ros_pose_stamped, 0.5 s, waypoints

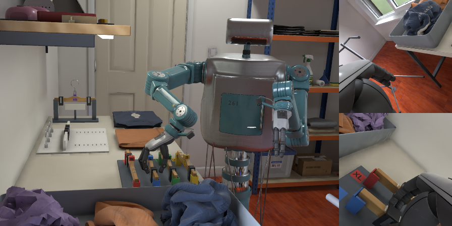R 632 -306 72, 6 -2 -100, 36 -93 4, 34, tips 15 23 124, 23 71 125, 7 72 125. L 545 118 164, 0 0 -100, -100 0 0, 96, tips 15 12 123, 21 -106 124, 4 -106 125. Base. Camera 1860 -55 548, -96 -16 -21, -17 98 4
right_pose: {position: {x: 0.6323, y: -0.3059, z: 0.0717}, orientation: {x: 0.982, y: 0.186, z: 0.029, w: 0.015}}
right_gripper: {position: 0.0338}
right_thumb: {thumb_x: 0.0146, thumb_y: 0.0226, thumb_z: 0.1240}
right_index: {index_x: 0.0230, index_y: 0.0712, index_z: 0.1250}
right_middle: {middle_x: 0.0070, middle_y: 0.0716, middle_z: 0.1249}
left_pose: {position: {x: 0.5450, y: 0.1183, z: 0.1640}, orientation: {x: -0.707, y: 0.707, z: 0.000, w: 0.000}}
left_gripper: {position: 0.0960}
left_thumb: {thumb_x: 0.0151, thumb_y: 0.0120, thumb_z: 0.1231}
left_index: {index_x: 0.0212, index_y: -0.1056, index_z: 0.1242}
left_middle: {middle_x: 0.0041, middle_y: -0.1062, middle_z: 0.1253}
base: {forward: 0.0000, left: 0.0000, turn_left: 0.000}

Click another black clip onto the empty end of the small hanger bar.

right_pose: {position: {x: 0.6264, y: -0.3300, z: 0.1247}, orientation: {x: 0.982, y: 0.185, z: 0.029, w: 0.015}}
right_gripper: {position: 0.0345}
right_thumb: {thumb_x: 0.0144, thumb_y: 0.0224, thumb_z: 0.1238}
right_index: {index_x: 0.0239, index_y: 0.0711, index_z: 0.1250}
right_middle: {middle_x: 0.0069, middle_y: 0.0716, middle_z: 0.1247}
left_pose: {position: {x: 0.5450, y: 0.1184, z: 0.1637}, orientation: {x: -0.707, y: 0.707, z: 0.000, w: 0.000}}
base: {forward: 0.0002, left: 0.0000, turn_left: 0.000}
